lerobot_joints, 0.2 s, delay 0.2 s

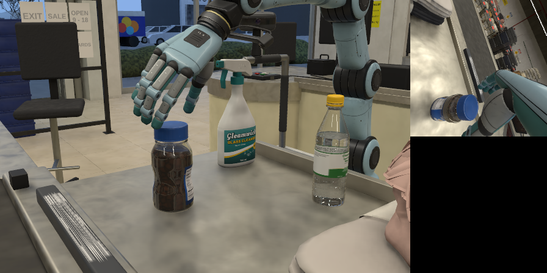R joints 78 7 11 79 -11 41 -21, 359 -713 191, -36 -21 -91, 50 -87 0, 108, tips 18 -7 148, 25 118 149, 5 120 149, -15 121 144, -33 114 127. Camera 1009 -1073 340, -81 53 -26, 55 83 -1
{"j1.pos": 78.3, "j2.pos": 7.1, "j3.pos": 10.6, "j4.pos": 78.5, "j5.pos": -11.4, "j6.pos": 41.4, "j7.pos": -21.0, "grip.pos": 95, "thumb_x.pos": 17.7, "thumb_y.pos": -6.7, "thumb_z.pos": 148.3, "index_x.pos": 25.0, "index_y.pos": 118.0, "index_z.pos": 149.4, "middle_x.pos": 4.6, "middle_y.pos": 120.5, "middle_z.pos": 149.2, "ring_x.pos": -15.1, "ring_y.pos": 120.8, "ring_z.pos": 144.5, "little_x.pos": -32.7, "little_y.pos": 113.7, "little_z.pos": 127.1}

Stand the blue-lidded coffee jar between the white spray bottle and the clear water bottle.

{"j1.pos": 78.2, "j2.pos": 5.8, "j3.pos": 14.9, "j4.pos": 84.1, "j5.pos": -14.0, "j6.pos": 33.0, "j7.pos": -17.8, "grip.pos": 84, "thumb_x.pos": 17.8, "thumb_y.pos": -1.7, "thumb_z.pos": 148.5, "index_x.pos": 24.9, "index_y.pos": 112.0, "index_z.pos": 149.6, "middle_x.pos": 4.6, "middle_y.pos": 112.2, "middle_z.pos": 149.2, "ring_x.pos": -15.1, "ring_y.pos": 113.2, "ring_z.pos": 144.4, "little_x.pos": -32.7, "little_y.pos": 108.1, "little_z.pos": 129.7}
